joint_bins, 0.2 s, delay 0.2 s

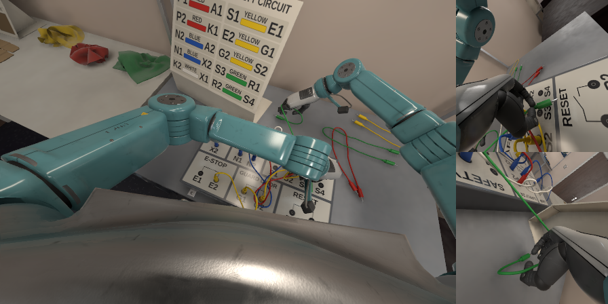R joints 68 32 -67 61 101 -66 -86, 572 -179 864, 19 2 -98, -14 99 -1, 10, tips 18 30 106, 17 65 108, 6 43 74. L joints 70 -11 -93 98 38 -67 39, 289 -218 905, 7 1 -100, -31 95 -2, 0, tips 13 -37 107, 20 -50 108, 6 -45 62. Torso joints 320. Base. Camera 125 9 1354, 44 6 -90, 14 -99 0

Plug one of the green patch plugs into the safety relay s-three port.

136 118 126 105 132 106 126 26 128 128 128 128 128 128 128 128 128 128 128 128 128 128 128 128 0 128 128 128 128 128 128 128 128 128 128 128 128 128
